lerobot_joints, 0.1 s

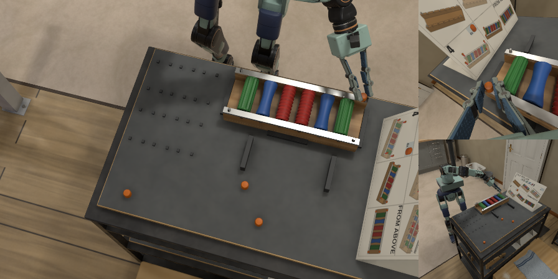R joints -8 73 67 121 39 -62 104, 370 508 107, 51 55 -66, 73 -68 1, 20. Torso joints 437. Camera 1131 452 1485, -32 -19 -93, -39 92 -6
{"j1.pos": -8.0, "j2.pos": 72.6, "j3.pos": 66.7, "j4.pos": 120.5, "j5.pos": 38.7, "j6.pos": -62.4, "j7.pos": 104.4, "grip.pos": 15, "t1.pos": 436.7}

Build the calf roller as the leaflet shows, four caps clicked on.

{"j1.pos": -8.1, "j2.pos": 72.9, "j3.pos": 66.3, "j4.pos": 120.4, "j5.pos": 38.3, "j6.pos": -62.5, "j7.pos": 104.5, "grip.pos": 7, "t1.pos": 436.7}
